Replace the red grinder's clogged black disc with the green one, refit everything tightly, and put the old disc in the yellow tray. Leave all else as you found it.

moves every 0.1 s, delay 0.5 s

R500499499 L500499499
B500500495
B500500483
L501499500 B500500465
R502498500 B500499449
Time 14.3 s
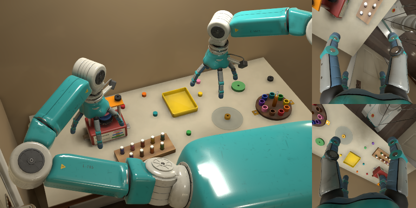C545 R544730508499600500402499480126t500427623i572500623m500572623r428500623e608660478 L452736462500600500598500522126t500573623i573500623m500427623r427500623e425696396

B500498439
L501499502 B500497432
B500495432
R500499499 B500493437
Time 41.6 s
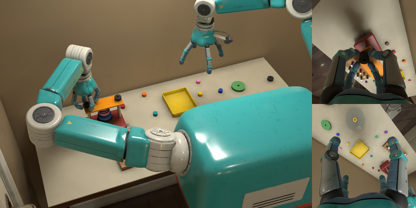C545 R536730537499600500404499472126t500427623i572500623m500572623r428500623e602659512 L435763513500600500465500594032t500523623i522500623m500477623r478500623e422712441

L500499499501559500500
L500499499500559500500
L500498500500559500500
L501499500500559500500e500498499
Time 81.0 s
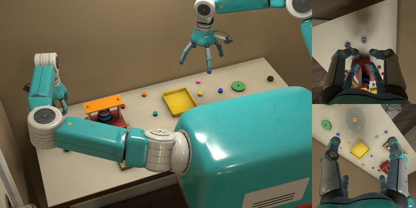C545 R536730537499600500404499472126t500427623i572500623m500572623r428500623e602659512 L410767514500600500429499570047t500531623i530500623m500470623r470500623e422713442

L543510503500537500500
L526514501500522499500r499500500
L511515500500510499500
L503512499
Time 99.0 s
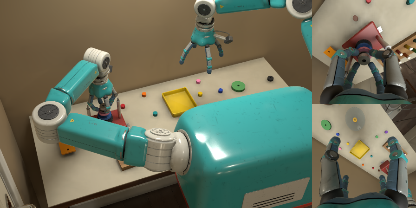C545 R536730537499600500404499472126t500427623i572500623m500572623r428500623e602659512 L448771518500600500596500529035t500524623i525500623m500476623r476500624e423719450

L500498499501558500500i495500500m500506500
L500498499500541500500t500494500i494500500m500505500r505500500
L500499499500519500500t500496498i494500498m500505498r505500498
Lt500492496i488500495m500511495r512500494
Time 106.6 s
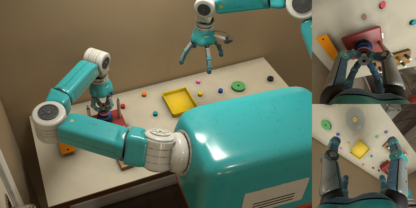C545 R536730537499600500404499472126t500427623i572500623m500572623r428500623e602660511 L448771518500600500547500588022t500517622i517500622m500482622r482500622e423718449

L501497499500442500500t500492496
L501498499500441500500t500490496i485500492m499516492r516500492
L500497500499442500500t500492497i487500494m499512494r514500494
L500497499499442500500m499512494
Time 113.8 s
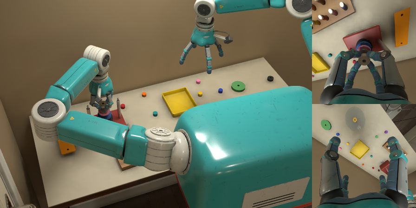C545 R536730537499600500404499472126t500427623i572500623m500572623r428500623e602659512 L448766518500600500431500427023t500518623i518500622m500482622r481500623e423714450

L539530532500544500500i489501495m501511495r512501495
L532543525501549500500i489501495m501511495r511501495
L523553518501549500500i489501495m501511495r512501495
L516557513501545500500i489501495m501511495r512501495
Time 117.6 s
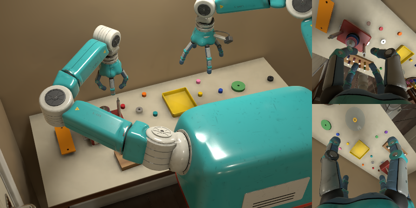C545 R536730537499600500404499472126t500427623i572500623m500572623r428500623e602659512 L454754523500600500501500600055t500535623i533500623m500466623r466500623e426712457

L500523499500505500500
L500514500
L500508499t500496500i497500500m500504500r504500500
L500504499i491500500
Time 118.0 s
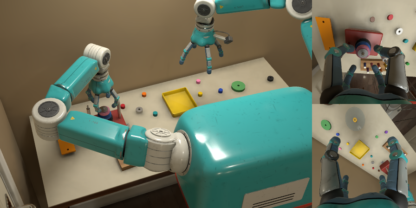C545 R536730537499600500404499472126t500427623i572500623m500572623r428500623e602660511 L448772518500600500536500593062t500538623i538500623m500462623r462500623e423717450

L500502499t500495500i494500500m500504500r505500500
Lt500495500m500504500r505500500
Lt500495500i496500500m500504500r505500500
Lt500496500m500504500r504500500
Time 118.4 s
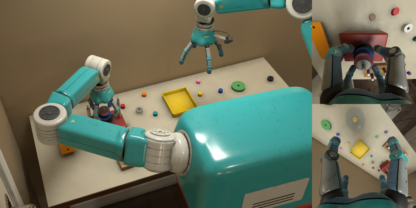C545 R536730537499600500404499472126t500427623i572500623m500572623r428500623e602660511 L448780518501600500541500591062t500537623i538500623m500462623r462500623e423721450

Lt500499500i500500501m500501500r501500500
Lt500497499i495500499m500505499r505500499
Lt500493498i490500497m500510497r510500497
Lt500491497i487500495m500512496r513500496
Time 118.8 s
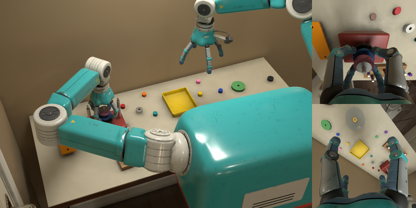C545 R536730537499600500404499472126t500427623i572500623m500572623r428500623e602660511 L448780518500600500540500591049t500531623i531500623m500468623r469500623e423721450

hold
Li488500496
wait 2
L501495500501501501500
L501490499
L500483499
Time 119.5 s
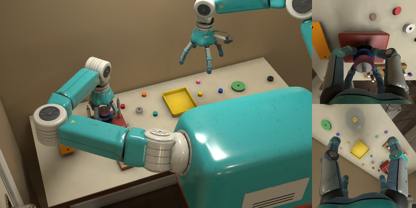C545 R536730537499600500404499472126t500427623i572500623m500572623r428500623e602660511 L448781518500600500540500591045t500529623i529500622m500470622r470500623e423721450

L500478499
L500476499
L501474499
L504467501
L509461502
L521462507
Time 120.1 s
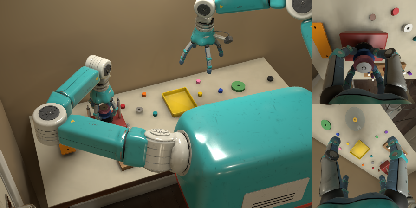C545 R536730537499600500404499472126t500427623i572500623m500572623r428500623e602660511 L448776518499600500541500591045t500529623i529500622m500470622r470500623e423719450

L533470511
L540487514
L542505514
L539522512
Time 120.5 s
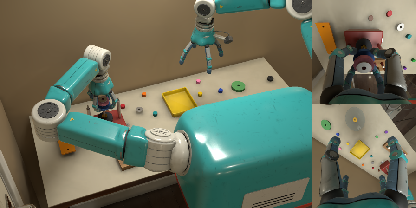C545 R536730537499600500404499472126t500427623i572500623m500572623r428500623e602660511 L449764518500600501541500591045t500529623i529500622m500470622r470500623e424714451

L533532511
L526540509
L520544506
L514546504
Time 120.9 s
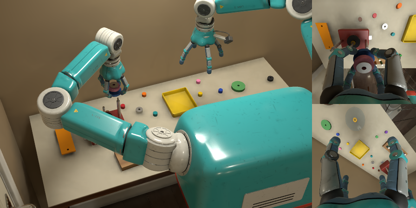C545 R536730537499600500404499472126t500427623i572500623m500572623r428500623e602660511 L463755524500600500541500591045t500529623i529500622m500470622r470500623e428714463

L511548503
L508547502
L505544501e505522502
L502536500e504516501
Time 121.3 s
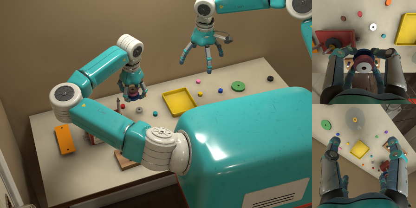C545 R536730537499600500404499472126t500427623i572500623m500572623r428500623e602660511 L476770528500600500541500591045t500529623i529500622m500470622r470500623e433723472

L501526499
L501516499
L500509499t500494498i491500497m500508498r509500497
L500504499t500498499i497500499m500503499r503500499
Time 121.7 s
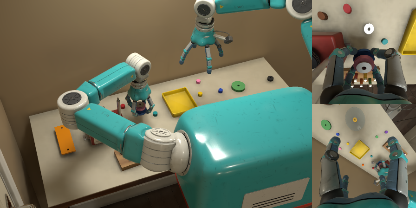C545 R536730537499600500404499472126t500427623i572500623m500572623r428500623e602660511 L481792530499600500541500591045t500529623i529500622m500470622r470500623e436734474

L500502499t500501500i501500500m500499500r499500500
Lt500502500i502500500m500498500r498500500
Lt500503500i503500500m500497500r497500500
Lt500503500i503500500m500497500r497500500
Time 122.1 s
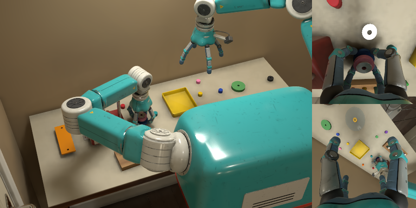C545 R536730537499600500404499472126t500427623i572500623m500572623r428500623e602659512 L481803530499600500541500591045t500529623i529500622m500470622r470500623e437738474

Lt500503500r497500500
L500499500500499500500i502500500
L500498500t500502500i502500500m500499500r498500500
L501497499
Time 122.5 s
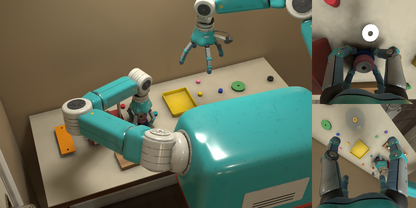C545 R536730537499600500404499472126t500427623i572500623m500572623r428500623e602659512 L481804530499600500541500591051t500532623i532500623m500467623r468500623e437738474

L501494499500500499500
L500490499m500499500
L500484499
L500476499t500497500i497500500m500503500r504500500
L498464498t500489500i489500500m500511500r511500500
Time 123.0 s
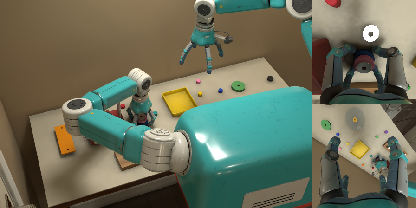C545 R536730537499600500404499472126t500427623i572500623m500572623r428500623e602659511 L481804530499600500541500591056t500535623i534500623m500466623r465500623e437738474

L495452497500501501500r511500500
L489445495t500499500i499500500m500501500r502500500
L484442493t500496499i493500498m500507498r507500498
L477442491t500498500i498500500m500502500r502500500
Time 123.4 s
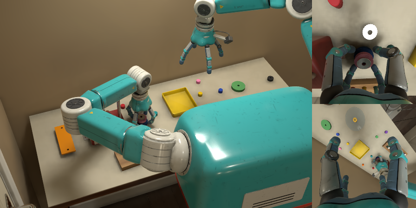C545 R536730537499600500404499472126t500427623i572500623m500572623r428500623e602659511 L481799530500600500540500591057t500535623i535500623m500465623r465500623e436735474

L473445489t500496499i495500499m500505499r505500499
L467450487t500494499i492500498m500508498r508500498
L462458486t500501501i501500501m500499501r500500501
L462478485t500498499i497500499m500503499r503500499
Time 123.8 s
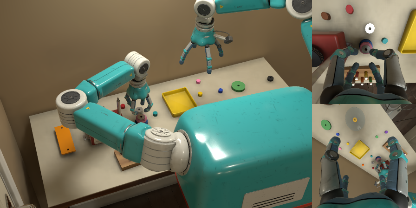C545 R536730537499600500404499472126t500427623i572500623m500572623r428500623e602659511 L478778529500600501541500591041t500527623i527500623m500473623r473500623e432723471

L465500487t500501501i502500502m500498502r497500502
L472525489t500498500i498500500m500502500r503500500
L479544492t500495499i493500498m500507498r507500498
L487551495t500501501i501500501m500499501r499500501
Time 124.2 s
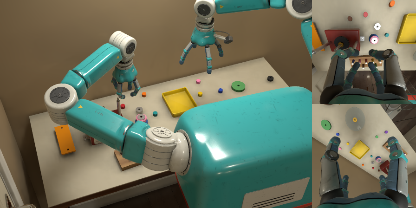C545 R536730537499600500404499472126t500427623i572500623m500572623r428500623e602659512 L465755524500600501541500591029t500522622i521500621m500479621r480500621e427712461

L494548497t500502501
L498537498500500500500
L500525499e500506501
L500514500e500503500
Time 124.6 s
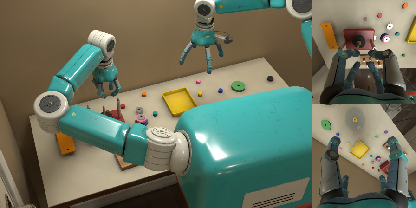C545 R536730537499600500404499472126t500427623i572500623m500572623r428500623e602659512 L450763518500600500541500591027t500521622i520500622m500480622r481500622e424715451

L500508500t500496500i496500500m500504500r505500500
L501504499t500495500i495500500m500505500r506500500
L501503499t500495500i494500500m500506500
Lt500495500i494500500m500506500r506500500
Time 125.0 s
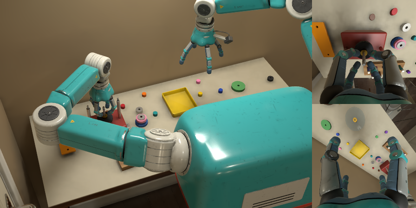C545 R536730537499600500404499472126t500427623i572500623m500572623r428500623e602660511 L448779518500600500541500591031t500522623i522500623m500478623r478500623e423721450

Lt500499500i498500499m500502499r503500499
L500499499t500495498i493500497m500507497r508500497
Lt500493497i489500495m500511495r511500495
L500498499t500493497r511500495
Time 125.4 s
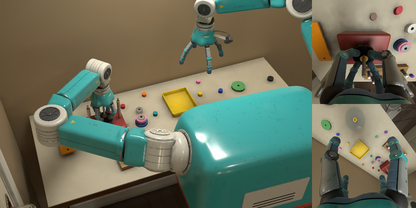C545 R536730537499600500404499472126t500427623i572500623m500572623r428500623e602659512 L448783518500600500541500591024t500519623i519500623m500481623r482500624e423722450

L500494499m500509496
L500490499
L500483499
L501476500
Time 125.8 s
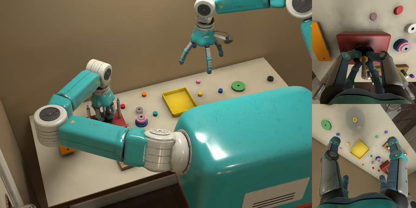C545 R536730537499600500404499472126t500427623i572500623m500572623r428500623e602659512 L448783518500600500541500591017t500515623i515500623m500485623r486500623e423722450

L501471499
L500469499
L500471499
L500474498
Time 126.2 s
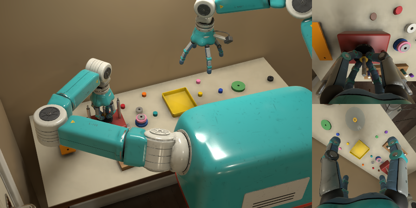C545 R536730537499600500404499472126t500427623i572500623m500572623r428500623e602659512 L448781518500600500541500591015t500514623i515500623m500486623r486500623e423721450

L498482487
L497491473
L495502457
L494511446
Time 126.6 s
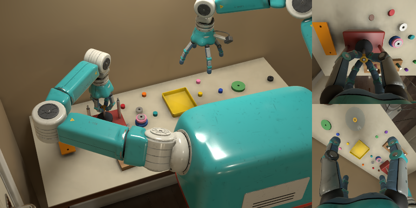C545 R536730537499600500404499472126t500427623i572500623m500572623r428500623e602659512 L448769518500600500541500591015t500514622i515500623m500486623r486500623e423716450

L494521444
L495530450
L497538469
L499545487
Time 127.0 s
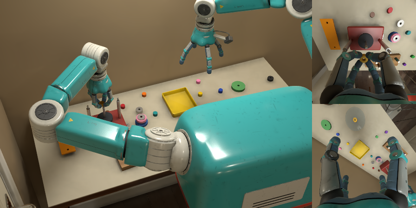C545 R536730537499600500404499472126t500427623i572500623m500572623r428500623e602659512 L447763510500600500541500591015t500514623i515500623m500486623r486500623e421711439

L500550497
L500551499
L501541499e497519511
L501528500
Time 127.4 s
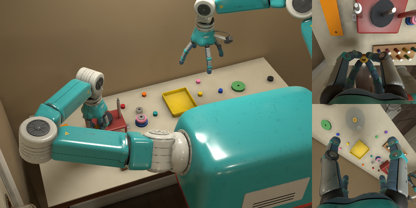C545 R536730537499600500404499472126t500427623i572500623m500572623r428500623e602659512 L444774488500600500541500591015t500514622i515500623m500486623r486500623e422706420

L500517501
L500511499t500496498i493500496m500507497r507500496
L500505499t500499499i497500499m500502499r503500499
L500502499t500501500i501500500m500499500r499500500
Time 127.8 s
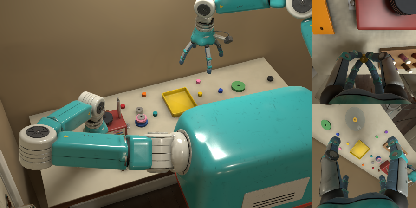C545 R536730537499600500404499472126t500427623i572500623m500572623r428500623e602659512 L444796486500600500541500591015t500514622i515500623m500486623r486500623e420715424

Lt500502500i502500500m500498500r498500500
Lt500503500i503500500m500497500r497500500
Lt500504500i504500500m500496500r496500500
Lt500502500m500497500
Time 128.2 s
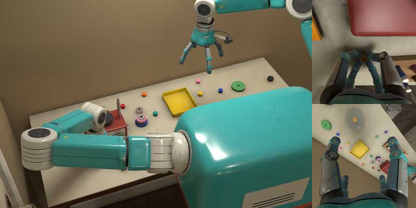C545 R536730537499600500404499472126t500427623i572500623m500572623r428500623e602659511 L444803486500600500541500591015t500515623i515500623m500486623r486500623e420718426

Lt500501500i504500500r496500500
L500499500500499499500r498500500
L500498500r499500500
L500495500i501500500
L501490499m500499500r499500500
L501483499t500501500
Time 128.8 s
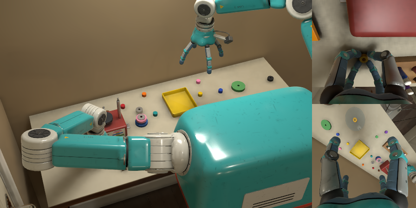C545 R536730537499600500404499472126t500427623i572500623m500572623r428500623e602660511 L444804486500600500541500591024t500519623i519500623m500482623r482500623e420718426

L500476499m500499500
L500466500r499500500
L500456501
L501449507500501501500
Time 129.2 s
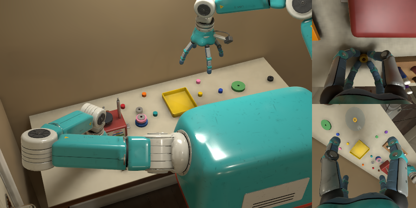C545 R536730537499600500404499472126t500427623i572500623m500572623r428500623e602660511 L444803486501600500540500591025t500519623i521500623m500481623r481500623e420717426

L502447515m500499500
L502447523t500501500
L503448529t500506500i505500500m500495500r495500500
L504452535t500514500i513500500m500487500r487500500
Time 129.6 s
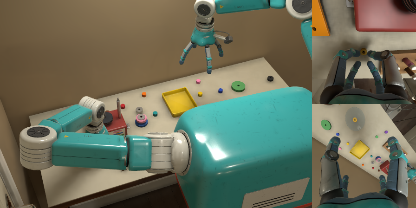C545 R536730537499600500404499472126t500427623i572500623m500572623r428500623e602660511 L444791486501600500540500591026t500520623i521500622m500480623r480500623e421710422

L505461539t500520501i520500501m500480501r479500501
L505481537r483500500e503507539
L504502534t500509500m500489500r489500500e504509534
L503527525
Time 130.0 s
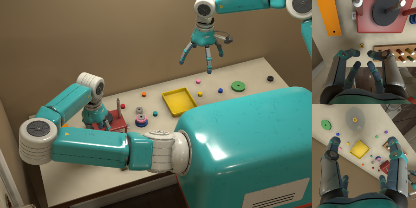C545 R536730537499600500404499472126t500427623i572500623m500572623r428500623e602660511 L445768494500600500541500591028t500520623i521500622m500479623r479500623e421707428

L503545517
L502551510
L501546505
L500533501
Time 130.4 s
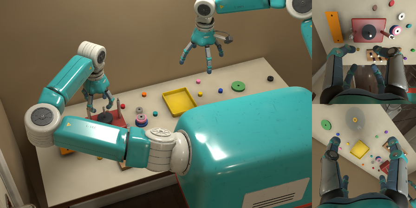C545 R536730537499600500404499472126t500427623i572500623m500572623r428500623e602659511 L447756510500600500541500591065t500540624i539500623m500462624r461500623e422711444

L500523499
L501514499
L501508500t500496500i496500500m500504500r504500500
L500504499t500495500i495500500m500505500r505500500
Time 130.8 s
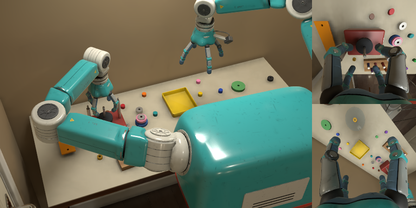C545 R536730537499600500404499472126t500427623i572500623m500572623r428500623e602659512 L448777518500600500541500591069t500541623i541500623m500459623r459500623e423720450

L500502499t500495500i495500500m500505500r505500500
Lt500495500i494500500m500505500r505500500
Lt500495500m500505500r505500500
Lt500496499i494500499m500506499r506500499
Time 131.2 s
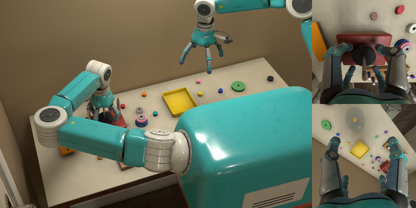C545 R536730537499600500404499472126t500427623i572500623m500572623r428500623e602659511 L448785518500600500541500591069t500541623i541500623m500459623r459500623e423724450

Lt500493498i489500497m500511497r511500497
Lt500490497i485500495m500514496r514500496
L500495499i486500496
L500490499
